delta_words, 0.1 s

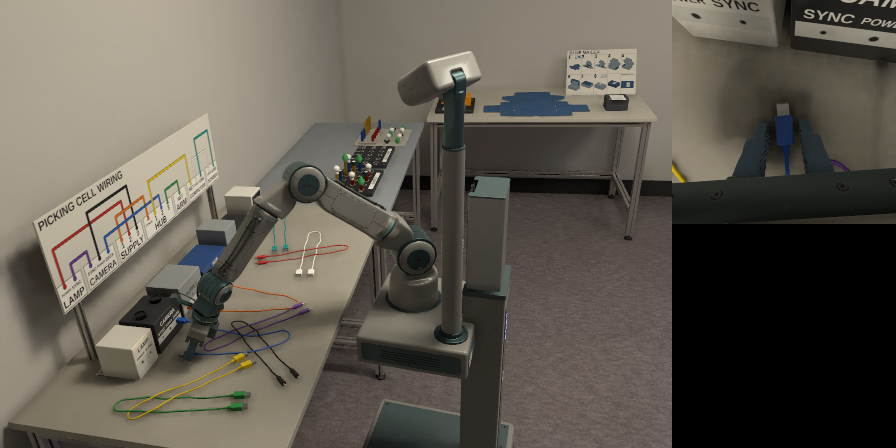R -470 965 1255, -46 89 2, 2 -1 100, 29. Base. Camera 980, -3 44 90, 100 8 0

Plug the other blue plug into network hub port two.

R left 1 tipaway 0 close 29 B500500500
